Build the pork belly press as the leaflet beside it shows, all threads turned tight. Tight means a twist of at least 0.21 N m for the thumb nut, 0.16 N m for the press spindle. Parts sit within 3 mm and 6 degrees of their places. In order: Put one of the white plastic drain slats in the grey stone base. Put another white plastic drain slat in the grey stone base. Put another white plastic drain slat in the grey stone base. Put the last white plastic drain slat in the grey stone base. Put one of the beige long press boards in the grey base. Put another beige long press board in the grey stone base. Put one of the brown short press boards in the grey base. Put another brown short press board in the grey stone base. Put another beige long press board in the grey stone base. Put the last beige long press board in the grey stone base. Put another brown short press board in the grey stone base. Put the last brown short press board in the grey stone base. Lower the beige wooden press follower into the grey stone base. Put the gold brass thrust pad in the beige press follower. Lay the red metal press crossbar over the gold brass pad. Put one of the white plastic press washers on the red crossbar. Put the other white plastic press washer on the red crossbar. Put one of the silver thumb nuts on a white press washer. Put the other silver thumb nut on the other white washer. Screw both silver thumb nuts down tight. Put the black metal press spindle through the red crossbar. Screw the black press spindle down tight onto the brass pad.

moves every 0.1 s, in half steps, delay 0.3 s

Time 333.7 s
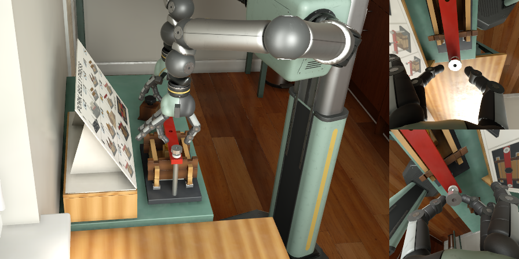C533 R491720629495600507404493528026t500477645i523577645m500520646r477578645e476616688 L499714567500600500600500495040t500530645i523399631m500472647r477398629e557618527

R501506503t500514495
R501510503
R501510503
R502510501
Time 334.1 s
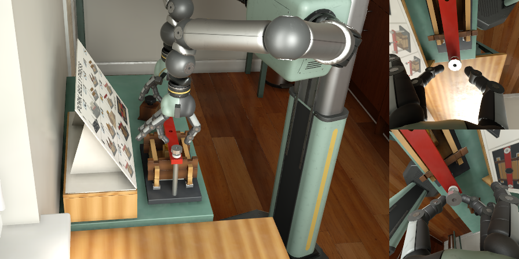C533 R491721629495600506404494528025t500477645i523577645m500520646r477578645e476616688 L499714567500600500600500495040t500530645i523399631m500472647r477398629e557618527

R502498501
hold
hold
hold
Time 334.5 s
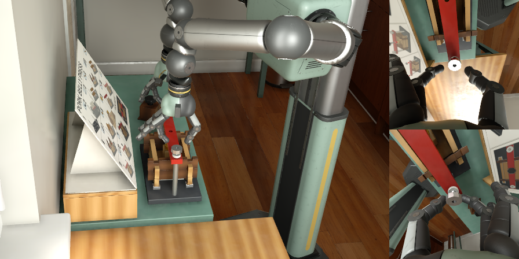C533 R491721629495600506404494528025t500477644i523577645m500520646r477578645e476617688 L499714568500600500600500495040t500530645i523399631m500472647r477398629e557618527

hold
hold
R501494498514500494500e516482458
R498492495527500487500e527474428
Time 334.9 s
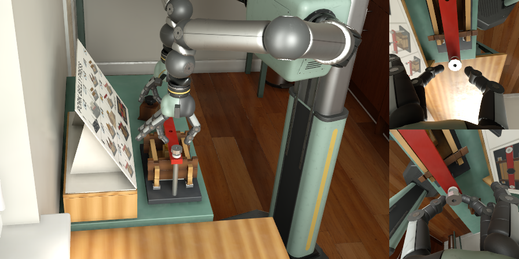C533 R491721629495600506404494528025t500477644i523577645m500520646r477578645e476617688 L499714567500600500600500495040t500530645i523399631m500472647r477398629e557618527

R499494493521500491500
hold
hold
hold
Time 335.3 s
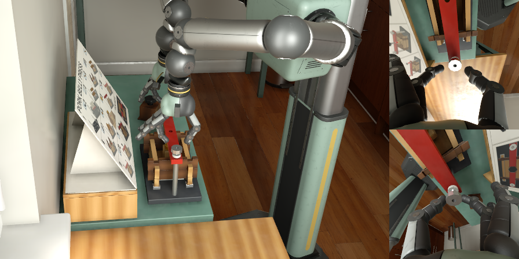C533 R490721628501598520404496528025t500477644i523577645m500520646r477578645e479614679 L499714567500600500600500495040t500530645i523399631m500472647r477398629e557618527

hold
hold
hold
hold
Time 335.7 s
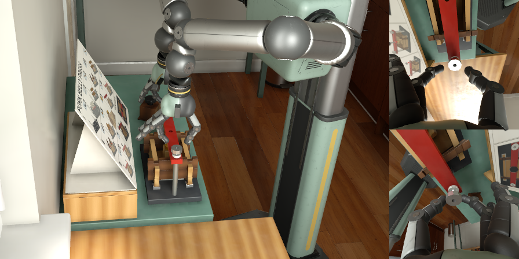C533 R490720629501598520404496527025t500477644i523577645m500520646r477578645e480614679 L499714568500600500600500495040t500530645i523399631m500472647r477398629e557618527

R501498503
R500498504
hold
hold
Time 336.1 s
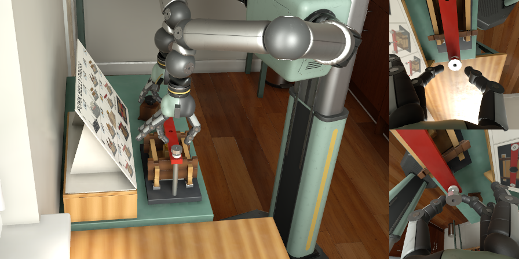C533 R490721628501598520404496527025t500477644i523577645m500520646r477578645e479614679 L499714567500600500600500495040t500530645i523399631m500472647r477398629e557618527

R502502501
R502506501
R501506503
R501506503
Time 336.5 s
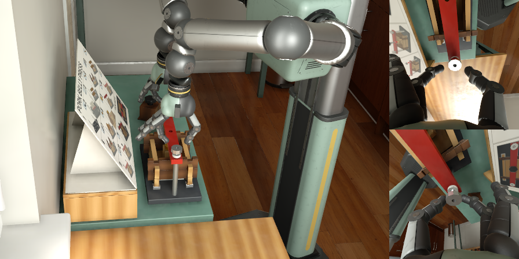C533 R490721629501598520404496527025t500477644i523577645m500520646r477578645e479614679 L499714567500600500600500495040t500530645i523399631m500472647r477398629e557618527

R503506504
R501506503t500515495
R501504503
R501498503
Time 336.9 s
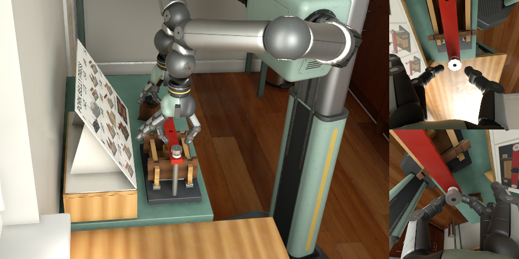C533 R490722629501598520404495527024t500478644i523577645m500519646r477578645e479615678 L499714567500600500600500495040t500530645i523399631m500472647r477398629e557618527

hold
hold
hold
hold
hold
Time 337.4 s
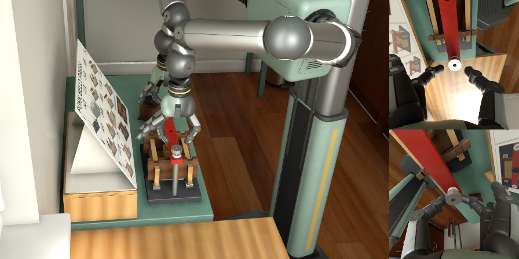C533 R490722629501598520404496527023t500478644i523577645m500519646r477578645e479615679 L499714567500600500600500495040t500530645i523399631m500472647r477398629e557618527

L503512499
L504526497t500499500i500498498m500502500
L504530500t500495500m500505500
L502524501
L504512502t500495500i500498498m500505500
Lt500495500m500505500
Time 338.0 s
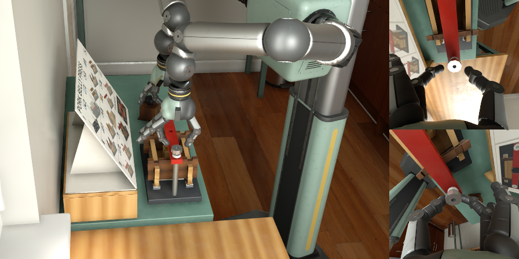C533 R490722629501598520404496527023t500478644i523577645m500519646r477578645e479615679 L499718567500600500600500495039t500530645i523399631m500473647r477398629e556620527

L501498503t500496500m500501500
Lt500500501m500501499
Lt500497499i500498498m500507498r500501501
Lt500493498i500501501m500513496r500505504
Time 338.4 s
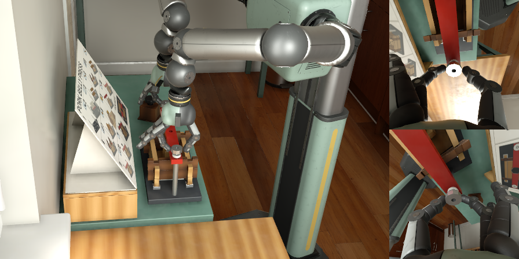C533 R490722629501598520404496527023t500478644i523577645m500519646r477578645e479615679 L499720567500600500600500495030t500525645i523400632m500477647r477398629e556621526

Lt500491497i500505504m500515495r500506505
Lt500491497i500507505r500506505
Rt500512496m500485495 Lt500493498i500505504m500511497
Rt500504499m500495499 Lt500498499i500498499m500504499r500499499
Rt500499500m500501500 Lt500501500i500496497m500499500r500496497
Lt500501500i500496497
